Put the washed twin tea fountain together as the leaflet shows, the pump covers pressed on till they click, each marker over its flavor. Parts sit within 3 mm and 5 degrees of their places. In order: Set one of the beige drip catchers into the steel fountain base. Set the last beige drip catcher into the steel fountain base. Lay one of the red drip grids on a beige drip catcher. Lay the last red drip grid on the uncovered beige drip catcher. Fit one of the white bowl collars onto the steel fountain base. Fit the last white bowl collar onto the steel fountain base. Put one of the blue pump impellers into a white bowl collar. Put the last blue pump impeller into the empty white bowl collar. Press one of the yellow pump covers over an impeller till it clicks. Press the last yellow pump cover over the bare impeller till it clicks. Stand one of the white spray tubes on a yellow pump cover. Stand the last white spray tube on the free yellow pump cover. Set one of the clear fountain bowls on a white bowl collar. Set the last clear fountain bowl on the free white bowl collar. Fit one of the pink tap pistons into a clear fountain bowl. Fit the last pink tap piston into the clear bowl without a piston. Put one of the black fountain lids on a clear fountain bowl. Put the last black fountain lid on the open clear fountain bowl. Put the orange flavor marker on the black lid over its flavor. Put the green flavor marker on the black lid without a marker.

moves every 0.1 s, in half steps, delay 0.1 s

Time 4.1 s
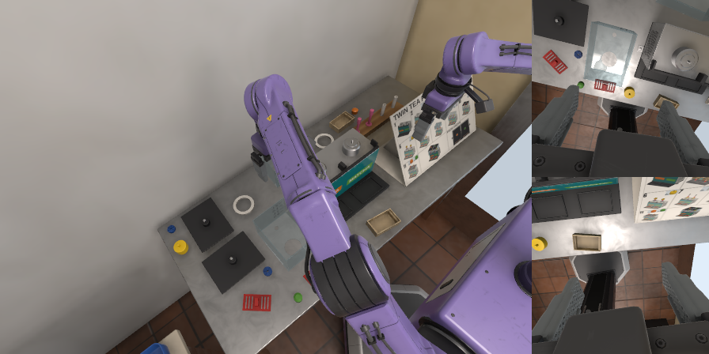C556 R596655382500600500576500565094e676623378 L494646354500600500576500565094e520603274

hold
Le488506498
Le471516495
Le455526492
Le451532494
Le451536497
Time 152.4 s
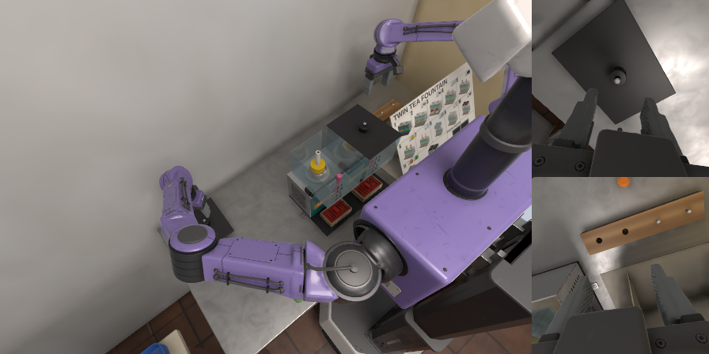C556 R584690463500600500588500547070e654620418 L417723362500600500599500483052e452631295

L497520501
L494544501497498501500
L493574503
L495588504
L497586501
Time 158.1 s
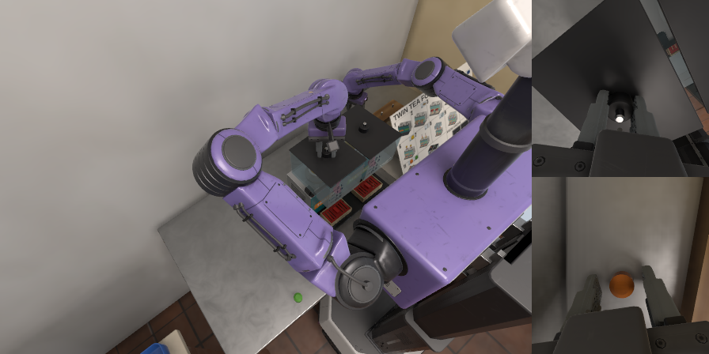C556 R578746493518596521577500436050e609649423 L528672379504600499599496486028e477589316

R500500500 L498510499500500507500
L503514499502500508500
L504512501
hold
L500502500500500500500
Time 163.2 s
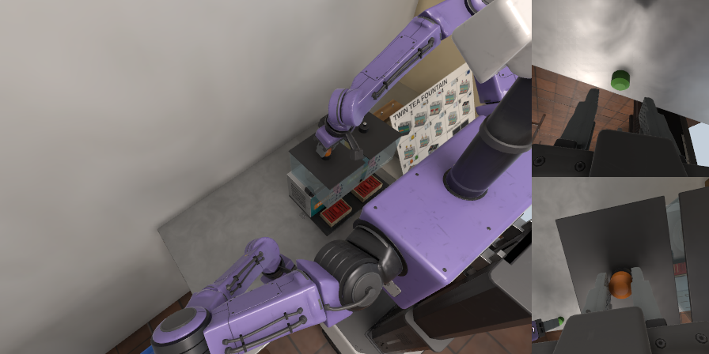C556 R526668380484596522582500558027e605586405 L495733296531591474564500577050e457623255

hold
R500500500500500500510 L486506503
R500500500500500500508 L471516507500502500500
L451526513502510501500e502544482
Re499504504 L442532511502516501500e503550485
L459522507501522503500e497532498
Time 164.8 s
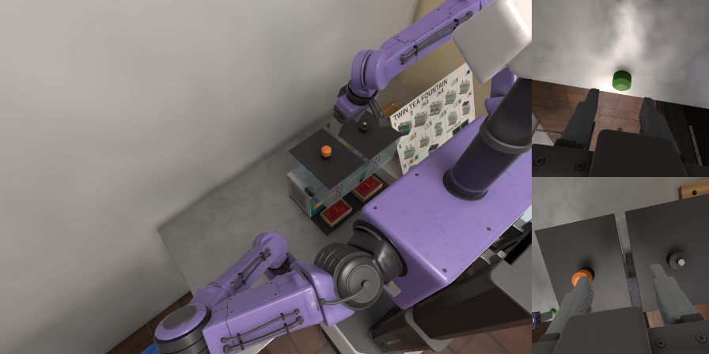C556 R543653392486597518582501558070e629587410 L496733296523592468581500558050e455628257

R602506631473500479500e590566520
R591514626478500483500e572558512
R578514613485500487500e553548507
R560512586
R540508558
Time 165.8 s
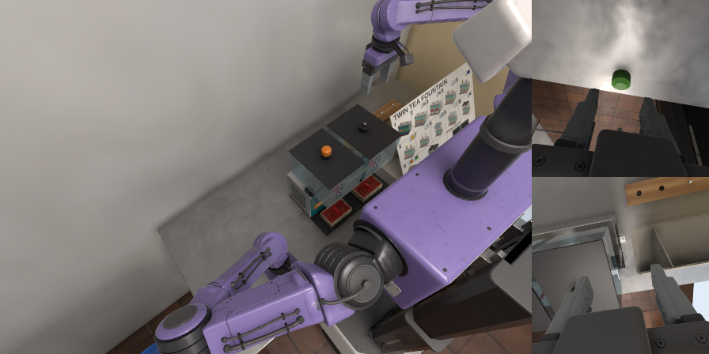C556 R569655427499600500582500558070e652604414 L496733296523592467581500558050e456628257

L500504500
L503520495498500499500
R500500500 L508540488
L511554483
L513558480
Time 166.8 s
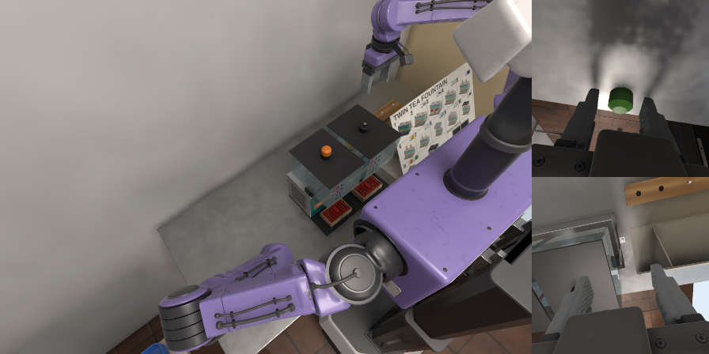C556 R569655428499600500582500558070e652604414 L499746292524591466581500558050e453633266

L500500500500500500473
L500500500
hold
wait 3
R502500516 L500484500
R504500534 L499464504
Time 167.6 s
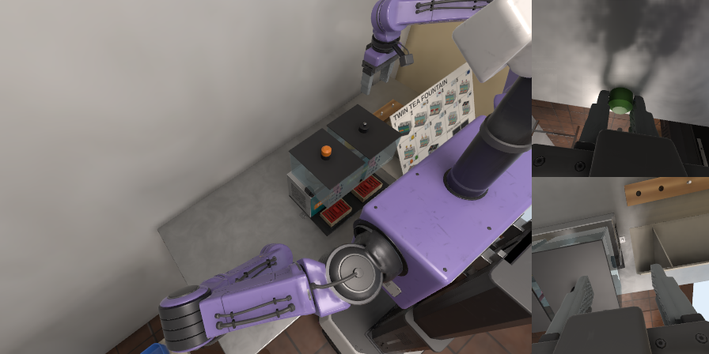C556 R569655428499600500582500558070e652604414 L499746292524591467581500558027e453633266

R506500567 L497442529500498500500
R508500592 L493428560500494500500e501468506
R505500604 L491412593498488499500e494456530
R501502599 L491398610498482499500e495446543
R498502575 L494386616498474499500e499440545
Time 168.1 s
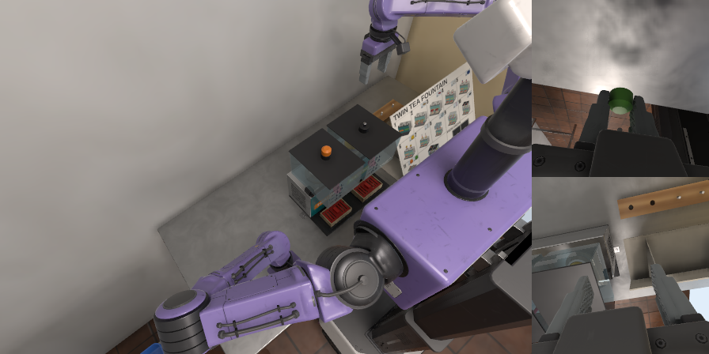C556 R570655442499600500582500558070e650605415 L498734300525591468579500561027e453627264

R497500548 L499378613500468500500e505436539
R499498523 L506374610500458500500e509436530
L512372607500452500500e512436525
L520370607500448500500e515436524
L525370606501446498500e521434526
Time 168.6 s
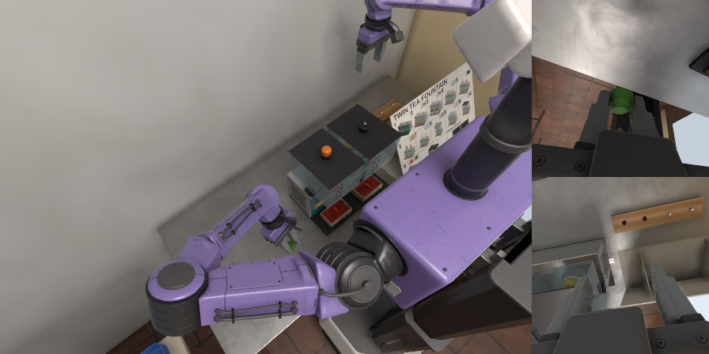C556 R570655453500600500582500558070e646605417 L498708325532591475561501579027e454614272

L534370604501448498500e525432531
L542372603501452498500e529430539
L553374601501460498500e534430549
L563380600501468498500e539430560
L577388600501476498500e546432572
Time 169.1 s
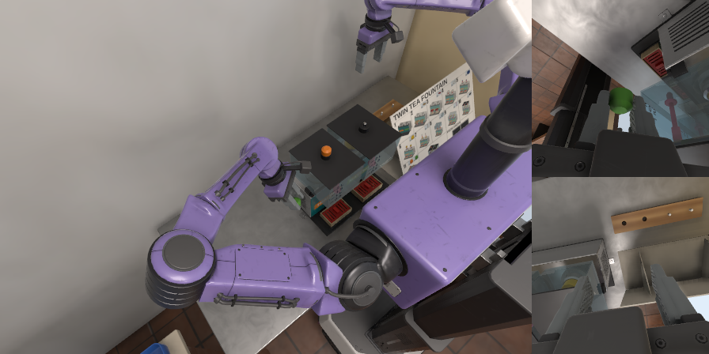C556 R570655453500600500582500558070e646605417 L505680347538592488529500596027e460598280

L589398601501482498500e552438583
L602414602e560446598
L611430604e566456607
L620450605e573470617
L626468606e578482620
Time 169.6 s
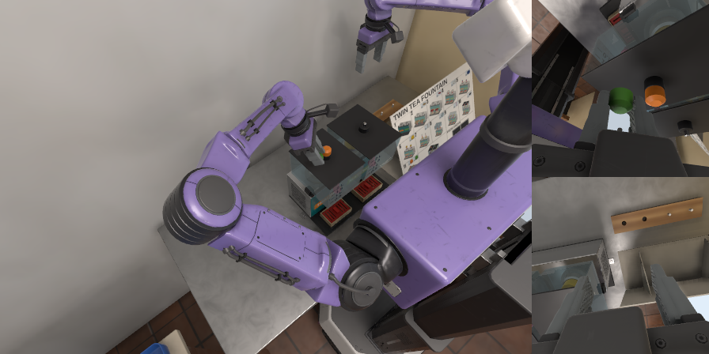C556 R570655453500600500582500558070e646605417 L524659369539592493517500599027e472585298

L629488606e585498622
L629504606e588512620
L618518596
L602526585
L574524562
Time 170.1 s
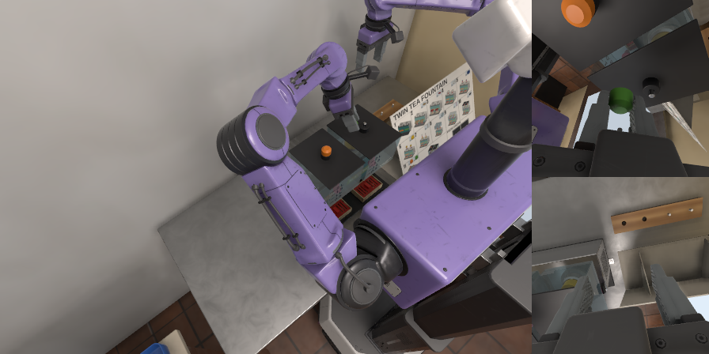C556 R570655453500600500582500558070e646606417 L550656392539592493517501599027e490584324

L549520542
L524512521
hold
hold
hold
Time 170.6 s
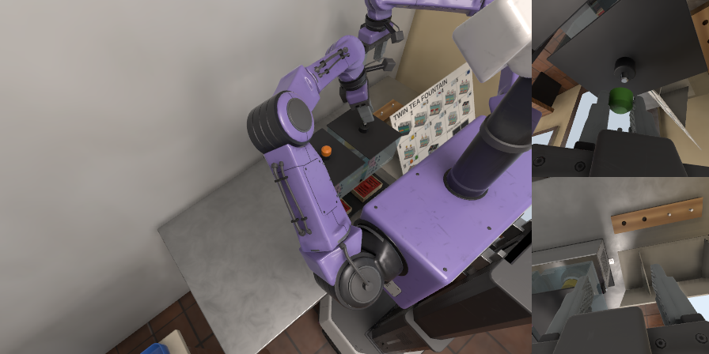C556 R570655453500600500582500558070e646606417 L561660401540591494517500599027e499588333

hold
L501508503498500499500
L501520503
L499534502
L499542502498500499500
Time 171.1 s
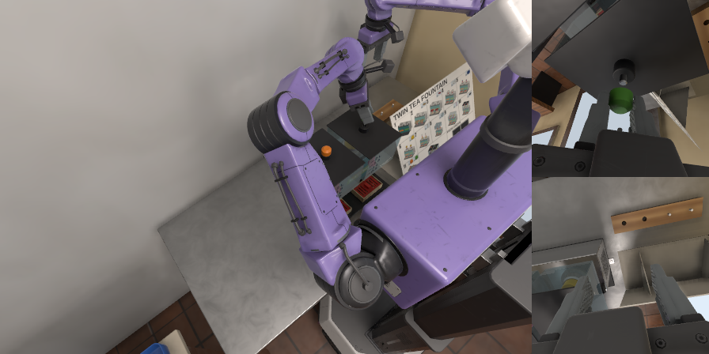C556 R570655453500600500582500558070e646606417 L561662401540591493517500599027e499589334

L500536500e494518513
L500526500
L500514500
hold
hold
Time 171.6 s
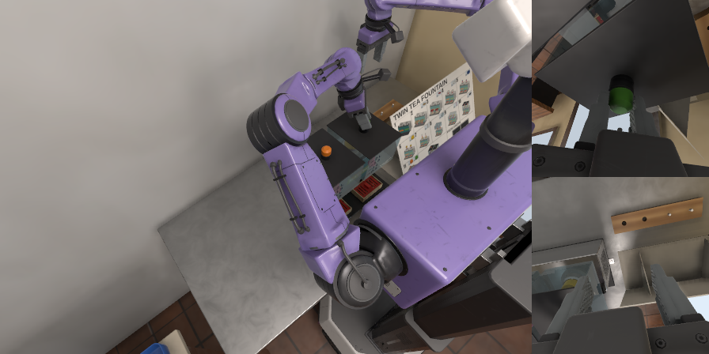C556 R570655453500600500582500558070e646605417 L561668401541591492517501599027e498592336

hold
L501500498500500500510
L501500498500500500508
hold
hold
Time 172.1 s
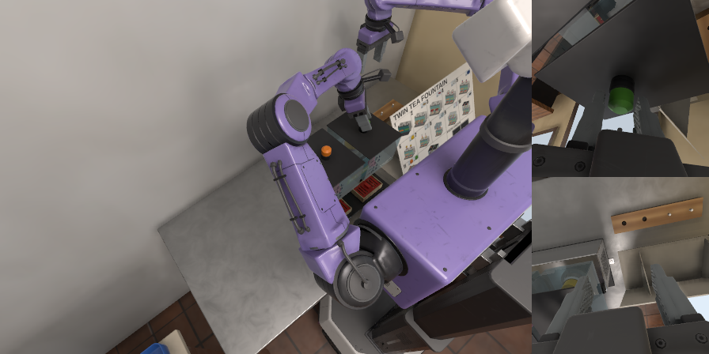C556 R570655453500600500582500558070e646606417 L561668401541591493517501599036e498592336

L494490501500500500511
L486472503
L471460497
L452458485
L424464463499500504524
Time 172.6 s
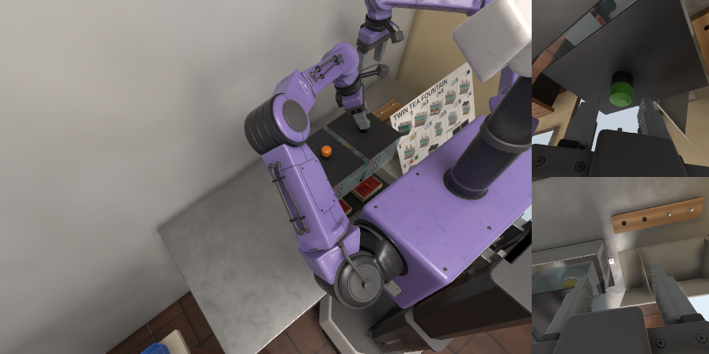C556 R570655453499600500582500558070e646606417 L558663401541591493517501599046e497590335

L392470442500500507500e434470427
L366476427501500513500e425468407
L352482420503500517500e428470396
L344486420505500525500e444470393
L343488421505500532500e457474392
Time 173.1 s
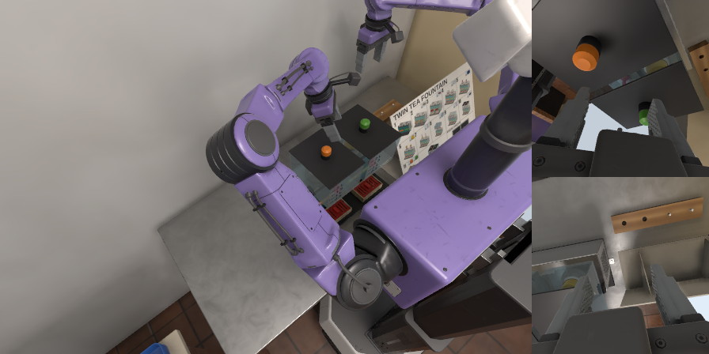C556 R570655453500600500582500558070e646605417 L532658388534594495516500599070e484584319

L343490421504500537500e466478393
L342492423504500537500e472486395
L342492423504500534500e472494395
L339494424503500528500e471506396
L349496427502500523500e470518405
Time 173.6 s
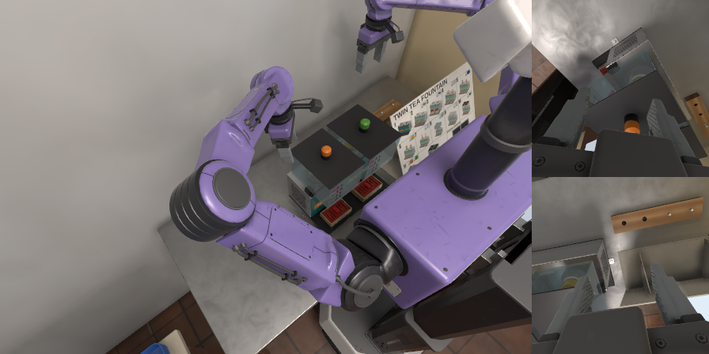C556 R570655453499600500582500558070e646606417 L502656373512599499516499599070e476580294

L363498435501500517500e470526415
L391500446499500512500
L424500463500500507500
L455500477
L478500490
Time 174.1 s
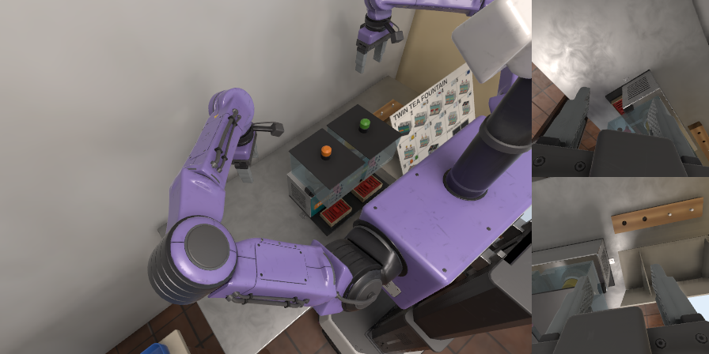C556 R570655452500600500582500558070e646606417 L473655359501600501516499599070e470585277

hold
hold
hold
hold
hold
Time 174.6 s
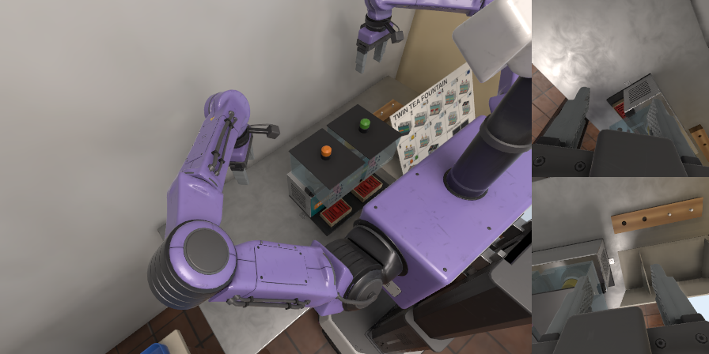C556 R570655453500600500582500558070e646606417 L472655358500600500516500599070e469585275

hold
hold
hold
hold
hold
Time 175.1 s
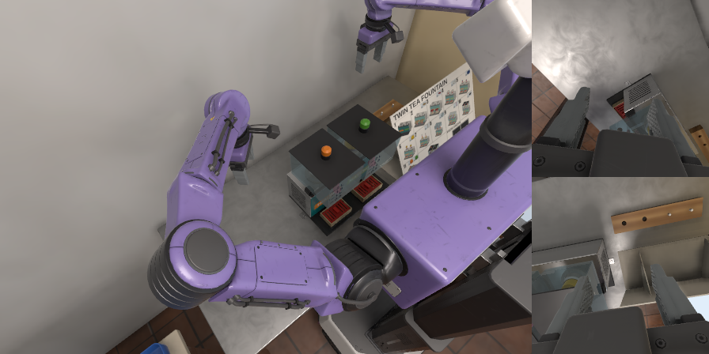C556 R570655453500600500582500558070e646606417 L472655358500600500516500599070e469585275

done
